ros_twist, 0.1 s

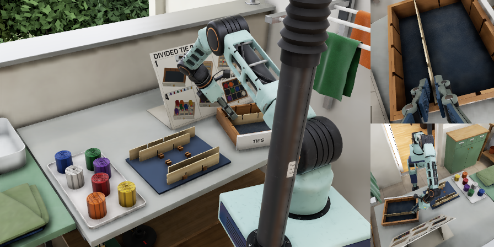R 647 -130 63, -3 -61 -79, -100 5 -1, 12. Base. Camera -555 484 816, 81 -29 -51, -33 -94 1

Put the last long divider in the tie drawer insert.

twist: {linear: {x: -0.031, y: 0.142, z: 0.096}, angular: {x: 0.00, y: -0.01, z: 0.14}}
gripper: {position: 0.012}
cmd_vel: {linear: {x: 0.000, y: 0.000}, angular: {z: 0.00}}
